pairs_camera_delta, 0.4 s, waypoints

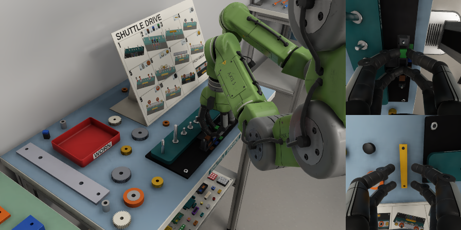R 176 -86 1128, -2 80 60, -62 46 -63, 27, tips 18 -22 146, 18 22 146, -18 21 146, -18 -22 146. L 121 45 966, -1 80 59, 83 34 -45, 6, tips 18 10 146, 18 -12 146, -18 -5 145, -18 5 145. Base. Camera 1530, 2 -80 -59

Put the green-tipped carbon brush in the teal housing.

R: thumb thumb_x=+0 thumb_y=+1 thumb_z=+1 index index_x=+0 index_y=+0 index_z=+0 middle middle_x=+0 middle_y=+0 middle_z=+0 ring ring_x=+0 ring_y=+0 ring_z=+0 | L: position x=+0 y=+1 z=+1 grip=+9 thumb thumb_x=+0 thumb_y=+6 thumb_z=+0 index index_x=+0 index_y=-6 index_z=+0 middle middle_x=+0 middle_y=-7 middle_z=+1 ring ring_x=+0 ring_y=+7 ring_z=+1
